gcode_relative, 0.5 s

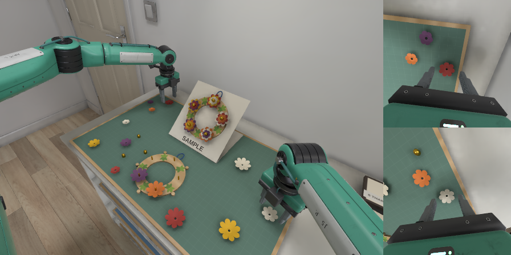R 616 -283 50, 0 0 -100, -21 -98 0, 56. L 777 365 49, -1 1 -100, 100 2 -1, 64. Base. Camera 266 -315 574, 53 54 -65, 72 -70 1

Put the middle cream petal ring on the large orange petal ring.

T1 G91 G1 X0.9 Y1.6 Z-18.6 A0.0 B0.0 C-0.5 S51.8
